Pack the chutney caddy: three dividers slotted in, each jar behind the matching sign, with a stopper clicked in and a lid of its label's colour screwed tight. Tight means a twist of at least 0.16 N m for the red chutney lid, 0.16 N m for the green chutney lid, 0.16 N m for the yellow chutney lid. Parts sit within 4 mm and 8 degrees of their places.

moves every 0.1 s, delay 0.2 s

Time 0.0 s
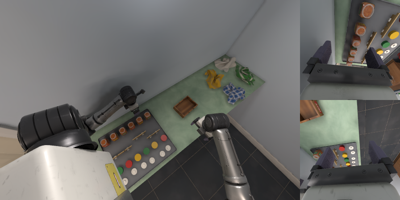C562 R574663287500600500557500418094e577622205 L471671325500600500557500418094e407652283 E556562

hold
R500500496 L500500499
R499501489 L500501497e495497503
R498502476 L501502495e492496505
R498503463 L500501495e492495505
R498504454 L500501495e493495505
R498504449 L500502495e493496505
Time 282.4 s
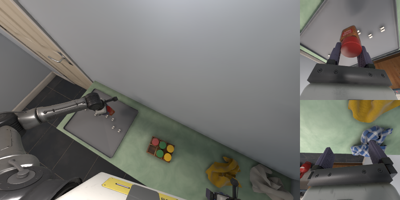C569 R591686183500600500597500474094e641577168 L427689300499600500528501404046e362611262 E515569

L548491459499495500500
L548491460499495500500
L548491460500495500500
L548491459500495500500
L548491459500495499500
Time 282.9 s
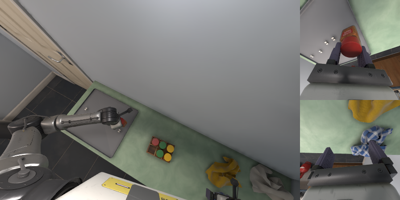C569 R591686183500600500597500474094e641577168 L453683279499600500537500407046e374627263 E515569

L548491459500495499500
L548491459500495500500
L548491460499495500500
L548491460499496500500
L544491463500496500500e555519492
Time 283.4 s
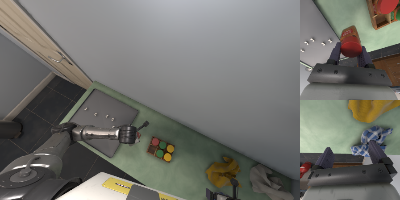C569 R591686183500600500597500474094e641577168 L482678254500600500547501412046e406652257 E515569

L538493468500496499500e549506511
L526501479e533498519
L515509488499499500500e518497515
L506513493499499500500e506498507
L502511498e499499502
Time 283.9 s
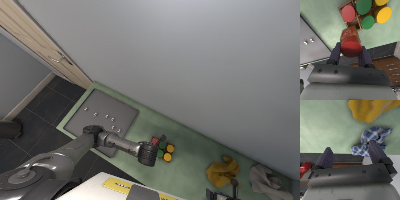C569 R591686183500600500597500474094e641577168 L501676238500600501552500415046e426657259 E515569

L500507501
L500503501
L500501500
hold
L499500500
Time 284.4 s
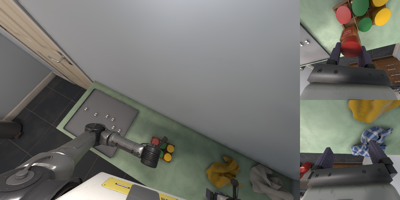C569 R591686183500600500597500474094e641577168 L502680237500600500553500415046e427656260 E515569

hold
L500500500
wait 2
L500504500501499500500
L500510501501498500500
L500516500500498500500
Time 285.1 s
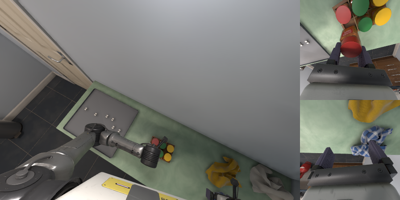C569 R591686183500600500597500474094e641577168 L502681236500600500553500415046e427656260 E515569

L499521500
L499524500500499500500
L500524500
L501518500
L500512500
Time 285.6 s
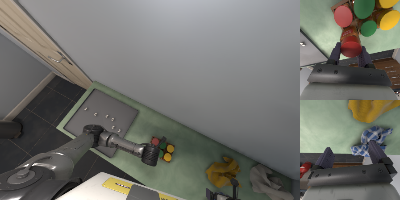C569 R591686183500600500597500474094e641577168 L502690237500600500556500417046e425657258 E515569

L500506500
hold
hold
hold
L500500500
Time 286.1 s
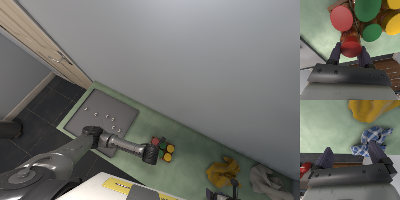C569 R591686183500600500597500474094e641577168 L502697237500600500556500417046e424657257 E515569

L500502500
L500505500
L500505500
L500505500
L500505500
L500505500
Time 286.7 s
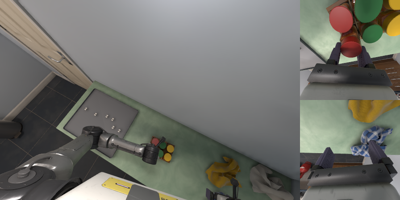C569 R591686183500600500597500474094e641577168 L502698237500600500556500417046e423657257 E515569

L500505500
L500505500
L500505500
L500505500
L500506500
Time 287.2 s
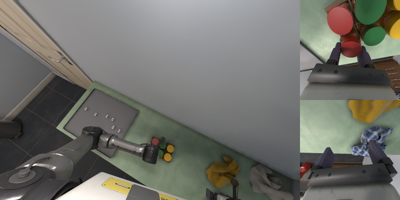C569 R591686183500600500597500474094e641577168 L502701237500600500556500417046e423657256 E515569

L500505500
L500505500
L500505500
L500505500
L500504500
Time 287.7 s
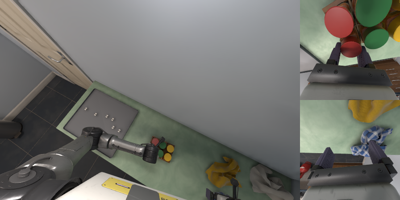C569 R591686183500600500597500474094e641577168 L502704237500600500556500417046e423657256 E515569

hold
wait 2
L500502501
L500505501
L500508501500504500500
L499509501500508500500
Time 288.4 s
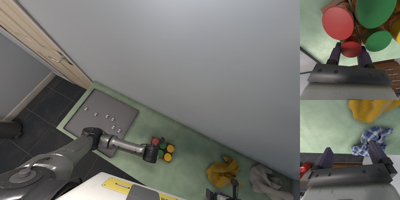C569 R590686183500600500597500474094e641577168 L502706236500600500556500417046e423657255 E515569

L499509502500510501500
L499509501500509501500
L499509501500507501500
L499510501500506501500
L500510501500505501500
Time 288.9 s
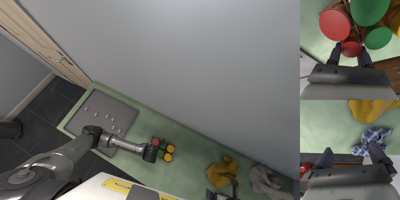C569 R590686183500600500597500474094e641577168 L502706237501600501545500411046e423657257 E515569

L500509501500504501500
L499509501500504501500
L499509501500505501500
L499509501500507501500
L499510501500508501500
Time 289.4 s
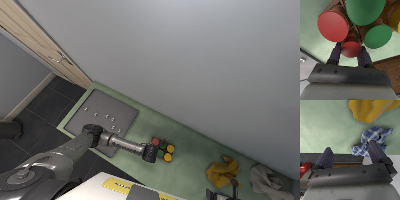C569 R591686183500600500597500474094e641577168 L502706237501600501539500408046e423656259 E515569

L499510500500507501500
L499510500500507502500
L501499499500499500500
hold
L500500500
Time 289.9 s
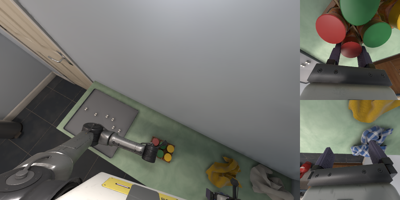C569 R591686183500600500597500474094e641577168 L502707237501600501531500405046e424655261 E515569

L500500501
hold
L500500500500498500500
L500500500500495500500
L500500499500493500510
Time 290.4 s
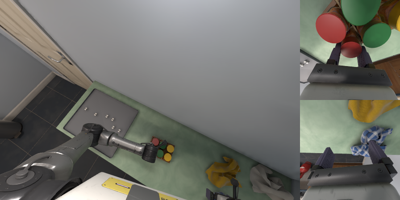C569 R591686183500600500597500474094e641577168 L502706237502600501534500406046e423656260 E515569

L500500499500496500507
hold
hold
hold
hold
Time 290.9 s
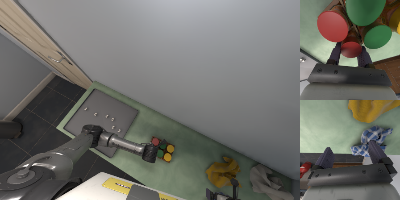C569 R591686183500600500597500474094e641577168 L502706237501600501540500408047e423656258 E515569

hold
hold
L500493500
L499483500500500501500
L496471502
L490464504499499501500
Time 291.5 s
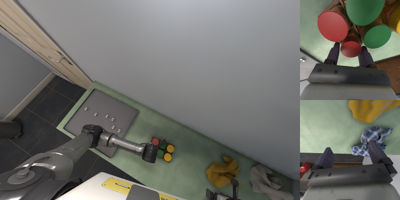C569 R591686183500600500597500474094e641577168 L502704237501600501540500408053e423656259 E515569

L473467510e477489514
L457474517
L445478521
L441480522500501500540
L445482521500501500540
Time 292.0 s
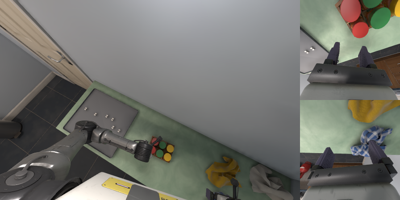C569 R591686183500600500597500474094e641577168 L492689241500600500541500409053e413651264 E515569

L452484518500500501540
L466489513500499501540
L479493508500500500540
L491497504500500500532
hold
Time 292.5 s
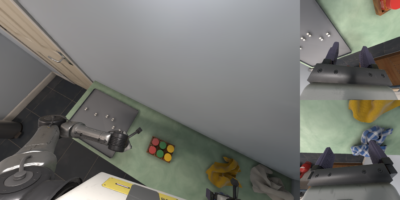C569 R590686183500600500597500474094e641577168 L465680251500600500540500409062e385635267 E515569

hold
hold
hold
hold
hold
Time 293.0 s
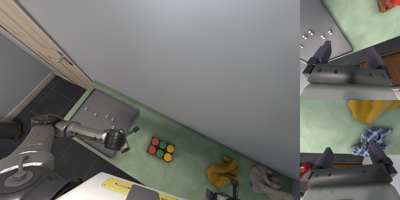C569 R591686183500600500597500474094e641577168 L463679252500600500540500409094e382633267 E515569

hold
hold
hold
hold
hold
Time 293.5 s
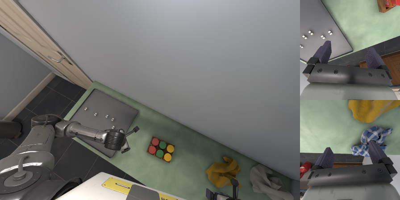C569 R591686183500600500597500474094e641577168 L463679252500600500540500409094e382633267 E515569

hold
hold
hold
hold
hold
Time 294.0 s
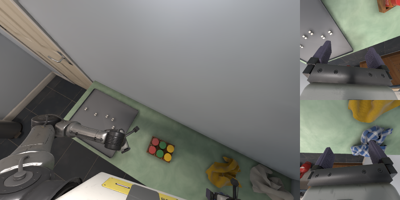C569 R591686183500600500597500474094e641577168 L463679252500600500540500409094e382633267 E515569

done
